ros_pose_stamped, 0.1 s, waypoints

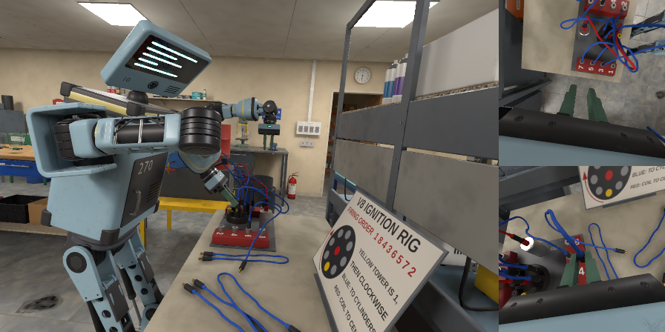R 410 -12 183, 70 1 -71, 1 -100 0, 13. L 517 401 351, -1 -26 -96, -100 7 -1, 21. Base. Camera 512 -855 455, -7 98 -16, 100 8 5
right_pose: {position: {x: 0.4097, y: -0.0123, z: 0.1828}, orientation: {x: -0.925, y: -0.005, z: -0.381, w: 0.003}}
right_gripper: {position: 0.0132}
left_pose: {position: {x: 0.5167, y: 0.4010, z: 0.3511}, orientation: {x: 0.677, y: -0.724, z: 0.094, w: 0.094}}
left_gripper: {position: 0.0213}
base: {forward: 0.0000, left: 0.0000, turn_left: 0.000}

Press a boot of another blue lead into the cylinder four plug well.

right_pose: {position: {x: 0.4021, y: 0.0258, z: 0.1605}, orientation: {x: -0.928, y: -0.018, z: -0.371, w: 0.008}}
right_gripper: {position: 0.0003}
left_pose: {position: {x: 0.5166, y: 0.4009, z: 0.3497}, orientation: {x: 0.676, y: -0.724, z: 0.097, w: 0.098}}
base: {forward: 0.0000, left: 0.0001, turn_left: 0.000}
